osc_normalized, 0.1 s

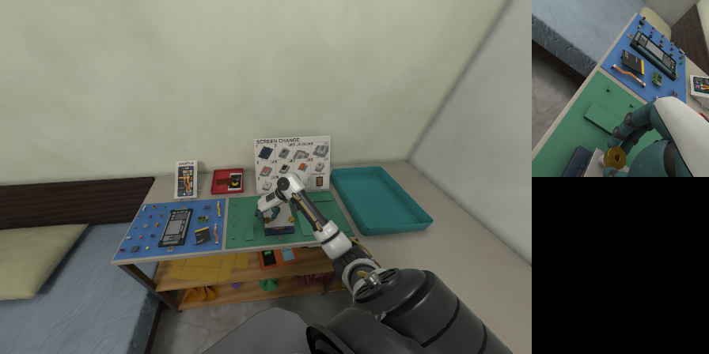R 445 -291 75, -2 0 -100, 45 90 -1, 18, tips 15 29 124, 24 61 126, 7 63 125, -10 43 56, -22 42 51. Base. Head -32 40. Camera 71 -49 695, 64 -40 -65, -52 -85 1

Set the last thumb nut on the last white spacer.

[-0.001, 0.000, -0.005, 0.000, 0.000, 0.000, 0.93, 0.000, 0.000, 0.000, 0.000, 0.000, 0.000, 0.000, 0.000, 0.000, 0.000, 0.000, 0.000, 0.000, 0.000, 0.000, 0.000, 0.000, 0.000, 0.000, 0.000]
